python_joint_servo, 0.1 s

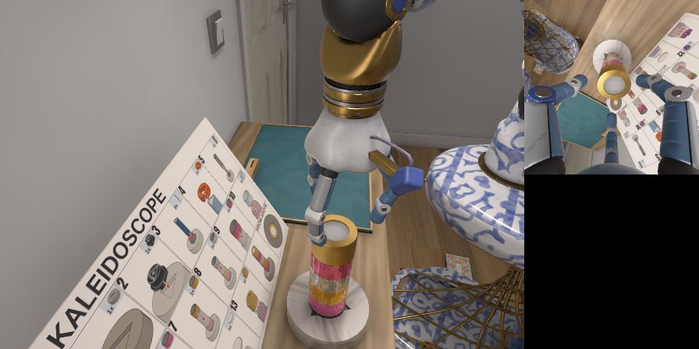R joints -63 34 7 64 -4 82 41, 273 502 1058, 0 1 -100, 88 48 1, 79, tips 0 -48 147, 41 24 147, -41 24 147. Torso joints 499. Base. Camera 158 806 1364, 49 -63 -61, -81 -58 -5
arm.servo_j([-1.098, 0.593, 0.125, 1.119, -0.071, 1.425, 0.710])
arm.gripper.move(0.079)
arm.move_thumb(0.000, -0.048, 0.147)
arm.move_index(0.041, 0.024, 0.147)
arm.move_middle(-0.041, 0.024, 0.147)
torso.move(0.499)
base.move(0.000, 0.000, 0.000)

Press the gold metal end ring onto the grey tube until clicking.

arm.servo_j([-1.087, 0.472, 0.131, 1.241, -0.061, 1.427, 0.710])
arm.move_middle(-0.041, 0.023, 0.147)
